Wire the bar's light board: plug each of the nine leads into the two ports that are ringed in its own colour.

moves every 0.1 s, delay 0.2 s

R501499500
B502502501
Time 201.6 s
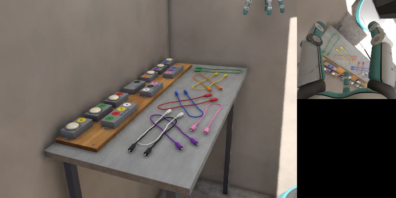C522 R633536600500600500442500418158t500410647i585472647m553573647r447573647l415472647e684412537

B508507503
B517515507
R498500499 B525523510
B532530513
B539535516
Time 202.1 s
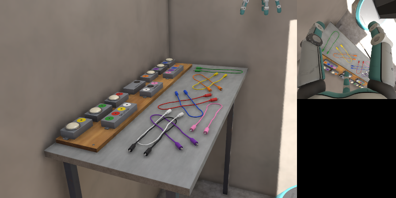C522 R627536599500600500444500417158t500410647i585472647m553573647r447573647l415472647e679412536

B544539518
B547543519
B549545520
B550546521
B549546521
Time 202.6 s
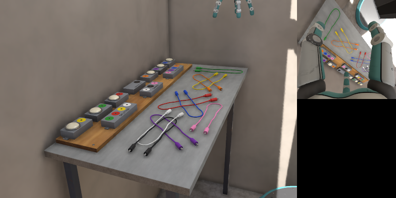C522 R590536589500600500449500414158t500410647i585472647m553573647r447573647l415472647e649412530

B547544520
B544541518
B540536516
B534531514
B527524512
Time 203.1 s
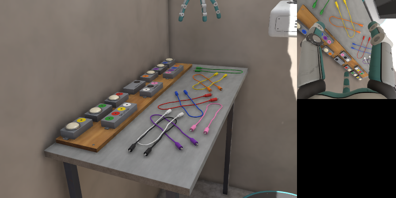C522 R550536574500600500455500411158t500410647i585472647m553573647r447573647l415472647e613412520

B520517508
B512510505
hold
hold
hold
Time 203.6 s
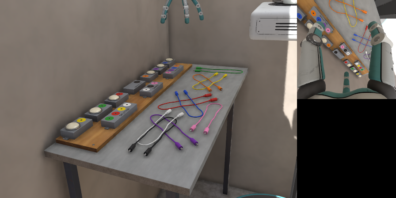C522 R533536567500600500458500409158t500410647i585472647m553573647r447573647l415472647e595412514

hold
hold
hold
R502499500
hold
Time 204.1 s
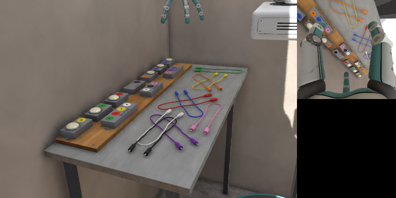C522 R534536567500600500458500409158t500410647i585472647m553573647r447573647l415472647e595412514

hold
hold
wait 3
R503498500
hold
hold
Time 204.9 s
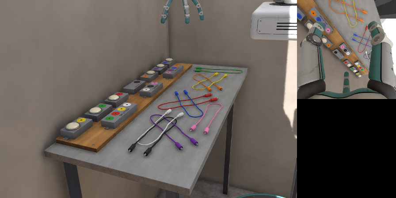C522 R534536567500600500458500409158t500410647i585472647m553573647r447573647l415472647e595412514

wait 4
Rt500503500i495502501m497496501r503496501l505502501
Rt500523507i481506506m488484506r512484506l519506506
Rt500532507i481506505m488484505r512484505l519506505
Rt500529505i481506504m488483504r512483504l519506504
Rt500517501i480506502m488483502r512483502l520506502
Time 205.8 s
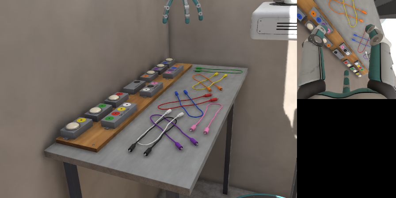C522 R534536567500600500458500409140t500424651i575476650m546564650r454564650l425476650e595412513

Rt500511499i481506501m488483501r512483501l519506501
Rt500509498i483506499m490486499r512483499l517506499
Rt500510497i488504498m492490498r512484498l512504498
Rt500512496i491503498m494492498r512484497l509503498
Rt500511494i492503497m495493497r511484495l508503497
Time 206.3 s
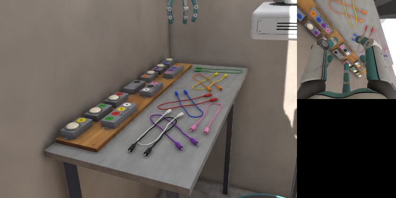C522 R534536567500600500458500409080t500452652i547485652m529540652r472538652l453485652e595412513

Rt500507496i493502497m496494497r511485494l507502497
Rt500503498i494502497m497495497r511485493l506502497
Rt500511500i495502497m497496497r504494499l505502497
Rt500513502r506491498
Rt500521495r510487490
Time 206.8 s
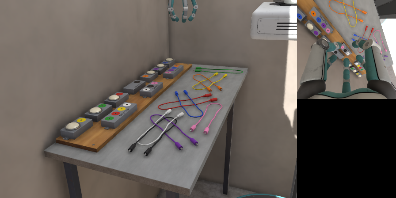C522 R534536567500600500458500409044t500465647i535488648m522530648r489515645l465488648e595412513

Rt500529484r510487490
Rt500529480r509487489
Rt500524481r508488488
Rt500522482r507487488
Rt500521481
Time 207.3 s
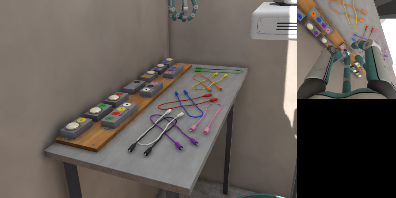C522 R534536567500600500458500409014t500495638i533489646m520528646r499505638l467489646e595412513

Rt500521481r505485488
Rt500521480r504485488
Rt500521480
Rt500521479r503484488
Rt500521479r503484488
Rt500506499i492502501m495493501r499489499l508502501
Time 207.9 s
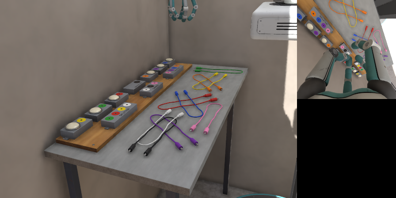C522 R534536567500600500458500409015t500501636i533489646m520528646r501511637l467489646e595412513

Rt500513491r503484488
Rt500523471i483505493m495493501r503484489l508502501
Rt500525472i483506492m495493501r504484489l508503501
Rt500523473i484505492m494492500r503484489l509503500
Rt500522472i485505490m495493499r501483489l509503499
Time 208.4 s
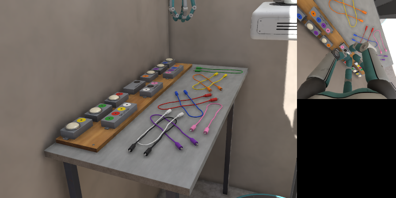C522 R534536567500600500458500409012t500503636i520493644m515521648r501513637l475492648e595412513

Rt500522471i486505489
Rt500521469i486504489m497496498r501482489
Rt500520468i486504488r500482489
Ri486503488
Rt500519470r500482490
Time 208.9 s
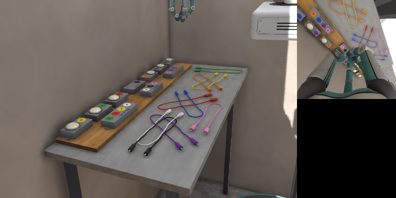C522 R534536567500600500458500409014t500508632i510499637m512516649r501517635l484495647e595412513

Rr499482490
Rr499482490
Rt500506497i496498502m505507500r496486501l492497500
Rt500479514i515492509m505507500r497485498
Rt500485506m505507499r499482490l492498499
Rt500486504i513496505m504507499r502484489l492498499
Rt500486503i513496503m505507499r505488488l491497500
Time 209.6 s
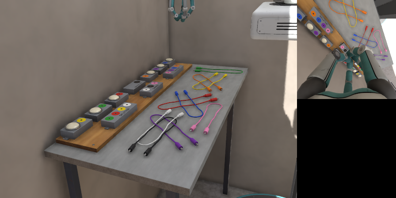C522 R534536567500600500458500409012t500503636i513496641m514519647r499515635l480493647e595412513

Rt500485503i511497502m504506500r506490488l491497501
Rt500477506r506491487
Rr506492486l497499500
Rr505493486
Rr505494486
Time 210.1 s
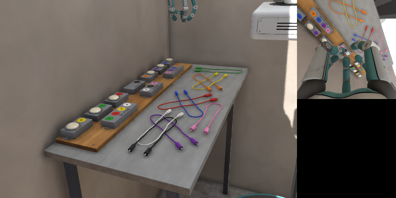C522 R534536567500600500458500409027t500476643i532490646m520527647r503495617l468490647e595412513

Rr504495488
Rr504495489
hold
Rt500510500
Rt500512502
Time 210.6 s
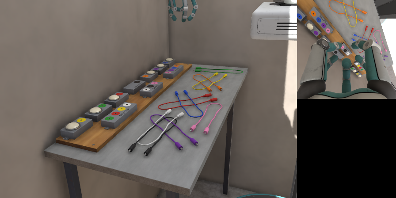C522 R534536567500600500458500409042t500466646i533490646m520528647r511485597l467489647e595412513

Rt500520495
Rt500528484
Rt500529480
Rt500523482
Rt500519484
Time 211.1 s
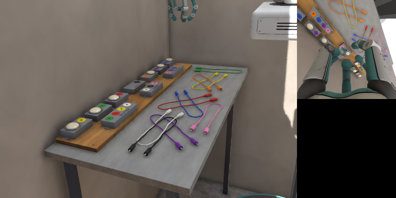C522 R534536567500600500458500409028t500489641i533490646m520528647r512483593l467489647e595412513

Rt500516484
Rt500516483
Rt500516482
Rt500516481
Rt500516480
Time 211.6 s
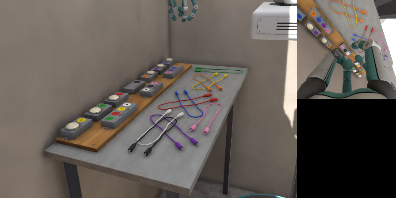C522 R534536567500600500458500409027t500511625i533490646m520528647r513485592l467489647e595412513

Rt500516479
Rt500500503
Rt500509486
Rt500512477
Rr499497499
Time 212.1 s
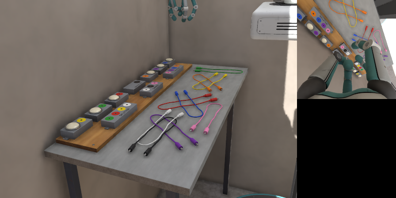C522 R534536567500600500458500409030t500515625i533490646m520528647r513486594l467489647e595412513

hold
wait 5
Rt500509484i492502501m495493501l508502501
Rt500510482i489503499
Ri483505493m495493501l508503501
Ri483505492m495493500l508503500
